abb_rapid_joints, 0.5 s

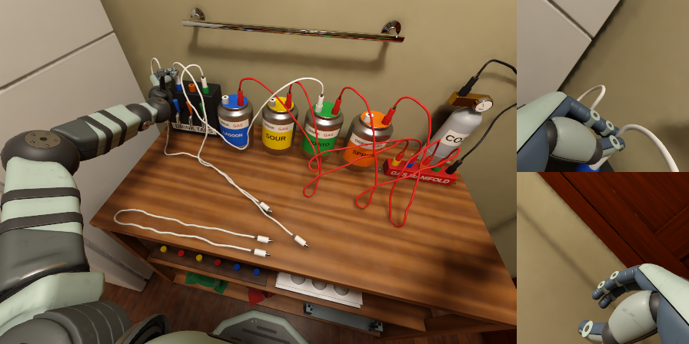R joints 144 22 -23 116 50 72 135, 493 -560 299, 98 -14 15, -16 -98 9, 26, tips 12 20 104, 20 59 105, 5 58 105, -8 34 55. L joints 107 47 47 63 -5 35 28, 756 455 251, 97 -25 -2, -25 -97 -2, 1, tips 17 -31 105, 20 -44 106, 8 -46 107, -8 -35 48. Torso joints 595. Base. Head 13 50. Camera 123 15 584, 63 15 -76, 23 -97 0
T_ROB_R: MoveAbsJ [144.0,21.6,-23.1,115.8,50.2,71.7,134.8], vmax, fine, tool0;
T_ROB_R: g_MoveTo 25.9;
T_ROB_R: Set_thumb [12.4,20.1,104.4];
T_ROB_R: Set_index [19.8,58.9,104.9];
T_ROB_R: Set_middle [5.3,58.3,104.7];
T_ROB_R: Set_ring [-8.2,33.8,55.4];
T_ROB_L: MoveAbsJ [106.6,47.5,46.5,63.1,-5.2,34.6,28.1], vmax, fine, tool0;
T_ROB_L: g_MoveTo 1.4;
T_ROB_L: Set_thumb [16.7,-31.2,105.2];
T_ROB_L: Set_index [19.5,-44.1,106.0];
T_ROB_L: Set_middle [8.3,-46.2,106.8];
T_ROB_L: Set_ring [-8.2,-34.9,48.1];
Set_torso [594.5];
Set_base [0.0,0.0,0.0];
Set_head [13.2,50.0];

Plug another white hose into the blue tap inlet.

T_ROB_R: MoveAbsJ [143.9,21.3,-22.7,115.5,50.2,71.1,134.5], vmax, fine, tool0;
T_ROB_R: g_MoveTo 25.7;
T_ROB_R: Set_thumb [12.3,20.2,104.4];
T_ROB_R: Set_index [19.7,58.7,104.9];
T_ROB_R: Set_ring [-8.2,33.8,55.5];
T_ROB_L: MoveAbsJ [103.2,46.3,45.8,61.3,-6.1,34.0,29.0], vmax, fine, tool0;
T_ROB_L: g_MoveTo 0.5;
T_ROB_L: Set_thumb [15.4,-58.3,92.3];
T_ROB_L: Set_index [16.0,-28.6,99.5];
T_ROB_L: Set_middle [3.7,-30.5,98.2];
T_ROB_L: Set_ring [-8.2,-35.6,47.4];
Set_torso [593.3];
Set_base [0.0,-0.1,0.0];
Set_head [13.0,50.0];
